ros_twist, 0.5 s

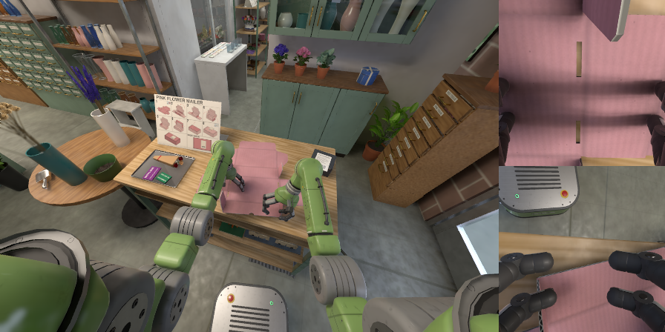R 416 -65 68, -25 38 -89, 12 93 36, 44, tips 19 -30 131, 18 30 131, -18 30 131, -18 -31 131. L 573 157 14, -1 0 -100, 0 100 0, 126, tips 19 75 146, 18 -75 146, -18 -75 146, -18 75 146. Base. Camera 102 6 729, 65 6 -76, 9 -100 0

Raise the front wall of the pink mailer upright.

right_twist: {linear: {x: 0.104, y: 0.002, z: 0.032}, angular: {x: 0.00, y: 0.00, z: 0.00}}
right_gripper: {position: 0.044}
right_thumb: {thumb_x: 0.000, thumb_y: 0.000, thumb_z: 0.000}
right_index: {index_x: 0.000, index_y: 0.000, index_z: 0.000}
right_middle: {middle_x: 0.000, middle_y: 0.000, middle_z: 0.000}
right_ring: {ring_x: 0.000, ring_y: 0.000, ring_z: 0.000}
left_twist: {linear: {x: 0.000, y: 0.000, z: 0.000}, angular: {x: 0.00, y: 0.00, z: 0.00}}
left_gripper: {position: 0.119}
left_thumb: {thumb_x: 0.000, thumb_y: -0.002, thumb_z: 0.001}
left_index: {index_x: 0.000, index_y: 0.002, index_z: 0.002}
left_middle: {middle_x: 0.000, middle_y: 0.002, middle_z: 0.001}
left_ring: {ring_x: 0.000, ring_y: 0.000, ring_z: 0.000}
cmd_vel: {linear: {x: 0.000, y: 0.000}, angular: {z: 0.000}}
